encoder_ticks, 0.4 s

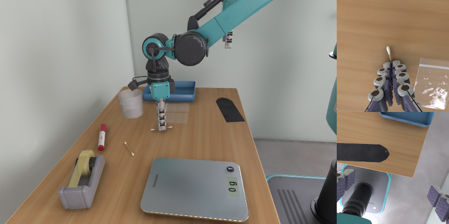R joints 0 18 127 0 90 0, 501 -182 220, 0 0 -100, 0 -100 0, 116. L joints -6 68 127 0 90 26, 719 100 18, 0 0 -100, 34 -94 0, 1. Torso joints 91. Camera 589 723 405, 15 -87 -47, -99 -14 -4
2052,2248,3495,2048,3071,2044,116,1974,2821,3488,2047,3069,2345,1,91

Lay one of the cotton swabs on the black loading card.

2052,2248,3495,2048,3071,2044,116,1974,2791,3466,2047,3070,2345,0,92
